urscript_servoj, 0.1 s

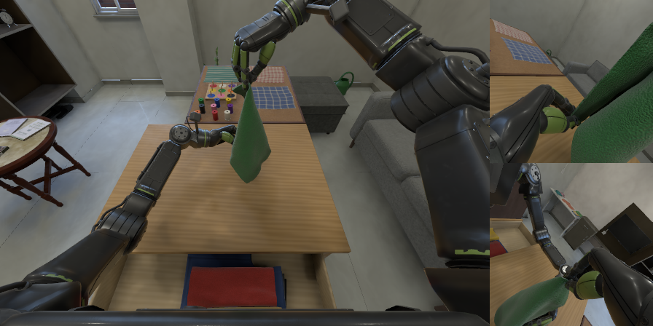R joints 101 16 -74 52 135 -90 -67, 517 -3 1128, -4 25 -97, -37 89 24, 0, tips 14 44 124, 22 51 126, 4 43 123, -13 47 122, -27 49 109. L joints 39 15 -26 73 89 -61 13, 550 -8 888, -36 -85 -38, -92 39 0, 0, tips 19 -41 126, 22 -56 127, 8 -51 126, -12 -47 122, -28 -49 109. Torso joints 368. Base. Head 0 50. Camera 101 0 1332, 64 0 -77, 0 -100 0
servoj([1.7591, 0.2810, -1.2949, 0.9150, 2.3493, -1.5692, -1.1693]) # right
rq_move(255) # right
set_thumb([0.014, 0.044, 0.124]) # right
set_index([0.022, 0.051, 0.126]) # right
set_middle([0.004, 0.043, 0.123]) # right
set_ring([-0.013, 0.047, 0.122]) # right
set_little([-0.027, 0.049, 0.109]) # right
servoj([0.6809, 0.2644, -0.4583, 1.2816, 1.5487, -1.0707, 0.2325]) # left
rq_move(255) # left
set_thumb([0.019, -0.041, 0.126]) # left
set_index([0.022, -0.056, 0.127]) # left
set_middle([0.008, -0.051, 0.126]) # left
set_ring([-0.012, -0.047, 0.122]) # left
set_little([-0.028, -0.049, 0.109]) # left
set_torso([0.368])
set_base([0.000, 0.000, 0.0000])
set_head([0.0004, 0.8733])

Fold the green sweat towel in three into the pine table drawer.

servoj([1.7593, 0.2803, -1.2948, 0.9137, 2.3498, -1.5707, -1.1702]) # right
set_thumb([0.020, 0.077, 0.105]) # right
set_index([0.018, 0.029, 0.115]) # right
set_middle([0.005, 0.037, 0.120]) # right
set_ring([-0.013, 0.048, 0.122]) # right
set_thumb([0.021, -0.082, 0.104]) # left
set_index([0.019, -0.030, 0.115]) # left
set_middle([0.005, -0.039, 0.119]) # left
set_base([0.000, 0.000, 0.0001])
